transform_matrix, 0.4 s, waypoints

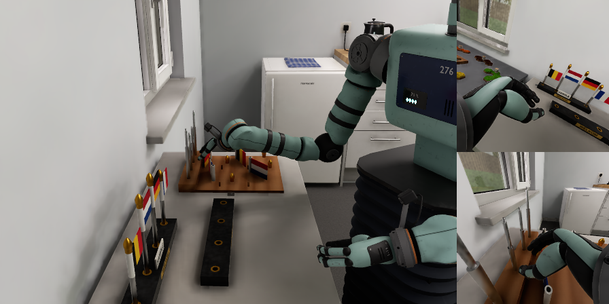R 441 -539 79, 60 -39 -70, -55 -84 0, 32, tips 13 17 104, 20 61 105, 5 62 105. L 435 119 142, 26 -87 -42, -96 -28 0, 12, tips 13 -27 105, 18 -52 105, 4 -52 105. Base. Camera 841 601 589, -37 -85 -38, -92 40 -1
right matrix: 0.583 -0.548 0.600 0.441 -0.382 -0.837 -0.393 -0.539 0.717 0.000 -0.697 0.079; gripper: 0.032; thumb: 0.013 0.017 0.104; index: 0.020 0.061 0.105; middle: 0.005 0.062 0.105
left matrix: 0.117 -0.959 0.258 0.435 -0.400 -0.283 -0.872 0.119 0.909 -0.001 -0.417 0.142; gripper: 0.012; thumb: 0.013 -0.027 0.105; index: 0.018 -0.052 0.105; middle: 0.004 -0.052 0.105
base: 0.000 0.000 0.000

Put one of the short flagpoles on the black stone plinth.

right matrix: 0.582 -0.569 0.580 0.441 -0.400 -0.822 -0.405 -0.539 0.708 0.004 -0.706 0.075; thumb: 0.012 0.017 0.105
left matrix: 0.116 -0.959 0.258 0.435 -0.400 -0.283 -0.872 0.119 0.909 -0.002 -0.417 0.143; gripper: 0.013
